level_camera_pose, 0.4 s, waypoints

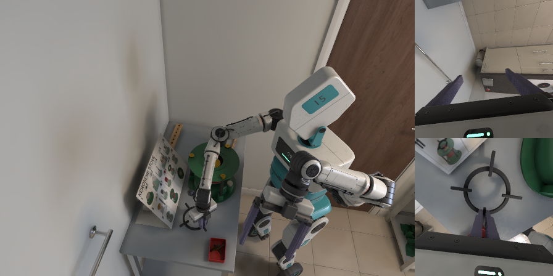R 25 1336 704, 1 100 0, 81 -1 58, 8. L 192 780 348, -31 83 -47, 95 24 -20, 128. Base. Camera 1398, 3 71 70, 100 -4 0
R506834426501600500581499558008 L548695337469583453595524480128 B500500500

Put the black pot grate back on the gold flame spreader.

R509799433500600500581500558000
